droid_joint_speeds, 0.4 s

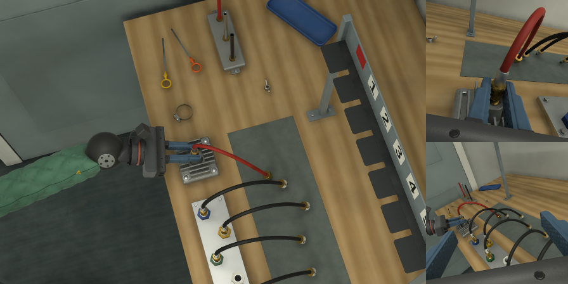R joints 2 20 -20 132 -121 55 -27, 581 2 1074, 43 87 -22, 89 -45 -4, 110. L joints -26 5 20 122 -131 29 -37, 554 424 865, 96 -5 -26, -5 -100 0, 17. Torso joints 828. Camera 580 -157 2430, 1 36 -93, 99 -12 -3

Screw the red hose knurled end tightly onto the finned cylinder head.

[0.00, 0.00, 0.00, 0.00, 0.00, 0.00, 0.00, 0.00, -0.09, 0.46, -0.12, -0.09, 0.68, -0.04, -0.34, 1.00, 0.001]
